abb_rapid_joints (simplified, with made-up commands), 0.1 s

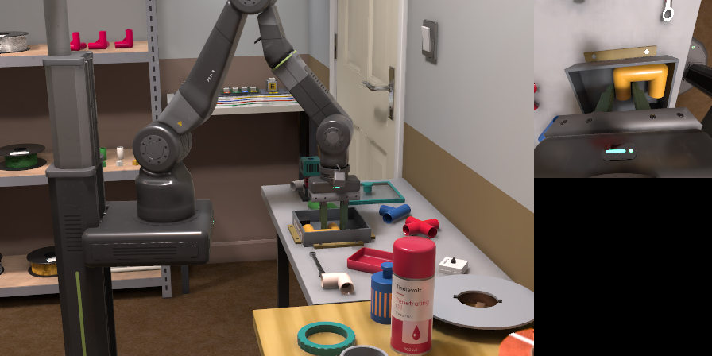R joints 13 40 101 0 40 -110, 461 -160 22, -1 0 -100, -99 -11 1, 32. Torso joints 459. Base. Camera 285 -1876 654, 1 96 -28, 100 -2 -2
MoveAbsJ [13.0,39.5,100.6,0.0,40.2,-109.6], v10, fine, tool0;
g_MoveTo 32.3;
Set_torso [459.4];
Set_base [0.0,0.0,0.0];

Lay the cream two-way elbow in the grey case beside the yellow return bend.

MoveAbsJ [13.0,37.7,100.2,0.0,42.4,-109.6], v80, fine, tool0;
g_MoveTo 35.3;
Set_base [0.0,-0.1,0.0];
